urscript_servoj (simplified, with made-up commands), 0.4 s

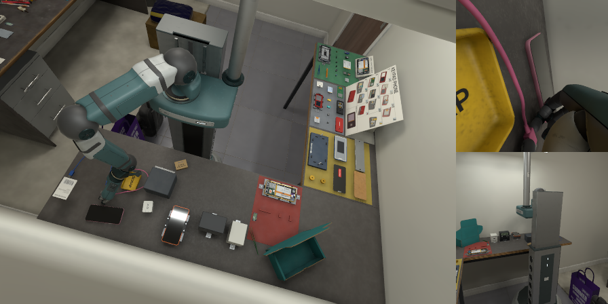R joints 36 88 106 -64 -52, 419 -281 1, 3 -61 -79, 100 5 0, 4, tips 18 33 106, 19 60 107, 6 43 71. Torso joints 869. Base. Camera 591 208 1102, -45 2 -89, -22 97 14
servoj([0.6261, 1.5301, 1.8419, -1.1163, -0.9068])
rq_move(245)
set_thumb([0.018, 0.033, 0.106])
set_index([0.019, 0.060, 0.107])
set_middle([0.006, 0.043, 0.071])
set_torso([0.869])
set_base([0.000, 0.000, 0.0000])

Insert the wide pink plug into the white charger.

servoj([0.6266, 1.5122, 1.8625, -1.1178, -0.9086])
rq_move(255)
set_thumb([0.021, 0.055, 0.093])
set_index([0.023, 0.038, 0.093])
set_middle([0.006, 0.043, 0.066])
set_base([0.000, 0.000, 0.0003])
